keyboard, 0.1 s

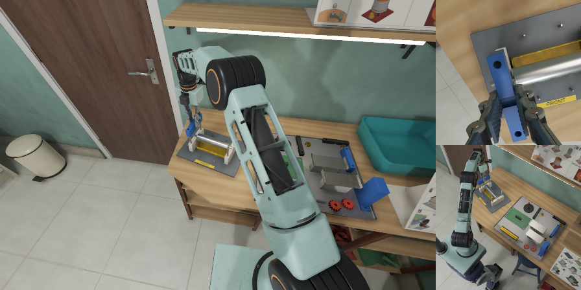R -110 572 620, 1 100 1, 91 -1 -41, 20. Base. Camera 738, 0 77 64, 100 0 0

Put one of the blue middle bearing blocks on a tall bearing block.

> f13 w1 x10
